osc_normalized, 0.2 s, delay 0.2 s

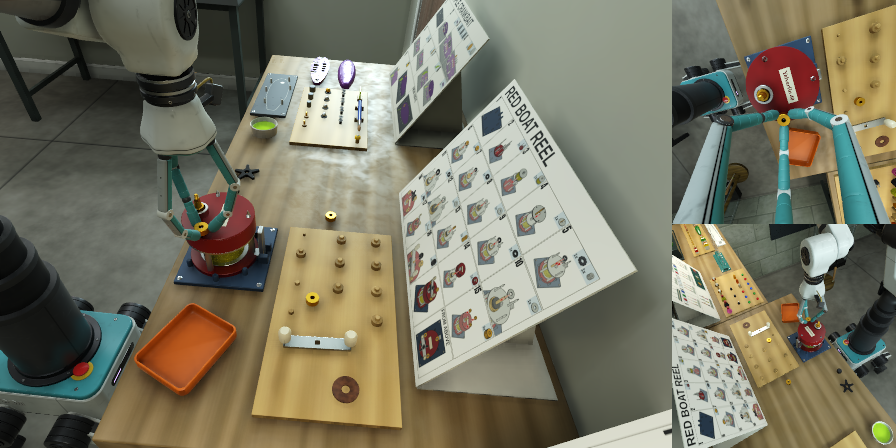R 456 -52 112, 0 0 -100, 71 -70 0, 17, tips 0 -15 200, 14 6 200, -12 7 199. Base. Camera 662 -470 530, -2 73 -68, 99 8 6

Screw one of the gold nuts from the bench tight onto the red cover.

[-0.004, -0.003, 0.017, -0.002, 0.006, 0.696, 0.74, 0.000, -0.015, -0.001, 0.009, 0.010, 0.000, -0.009, 0.003, 0.000, 0.000, 0.000, 0.000]
